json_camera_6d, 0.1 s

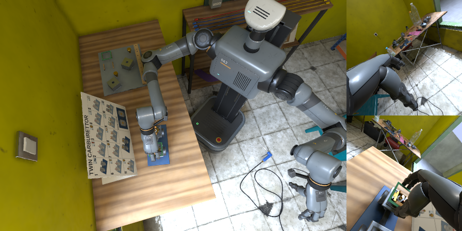R -88 169 950, 3 40 92, 10 91 -40, 65, tips 17 6 124, 27 88 125, 6 87 125, -13 41 61. L 487 331 740, 3 39 92, -16 -91 39, 96, tips 17 13 122, 29 -106 123, 6 -107 125, -18 -107 121. Base. Camera 1064, -3 -39 -92
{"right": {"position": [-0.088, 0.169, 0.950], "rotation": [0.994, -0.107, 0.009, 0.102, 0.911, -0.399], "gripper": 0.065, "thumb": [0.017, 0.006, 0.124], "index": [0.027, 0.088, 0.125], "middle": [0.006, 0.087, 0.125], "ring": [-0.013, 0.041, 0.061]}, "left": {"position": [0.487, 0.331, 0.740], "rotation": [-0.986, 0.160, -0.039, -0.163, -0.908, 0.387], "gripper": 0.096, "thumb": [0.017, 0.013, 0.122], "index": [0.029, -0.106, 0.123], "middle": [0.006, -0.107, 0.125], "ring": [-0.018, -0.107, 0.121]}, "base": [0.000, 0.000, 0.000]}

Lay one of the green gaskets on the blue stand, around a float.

{"right": {"position": [-0.088, 0.170, 0.952], "rotation": [0.994, -0.107, 0.011, 0.102, 0.911, -0.400], "gripper": 0.051, "thumb": [0.017, 0.008, 0.124], "index": [0.027, 0.087, 0.125], "middle": [0.006, 0.085, 0.125], "ring": [-0.013, 0.041, 0.062]}, "left": {"position": [0.487, 0.331, 0.740], "rotation": [-0.986, 0.160, -0.040, -0.163, -0.908, 0.387], "gripper": 0.096, "thumb": [0.017, 0.013, 0.122], "index": [0.029, -0.106, 0.123], "middle": [0.006, -0.107, 0.125], "ring": [-0.018, -0.107, 0.121]}, "base": [0.000, 0.000, 0.000]}
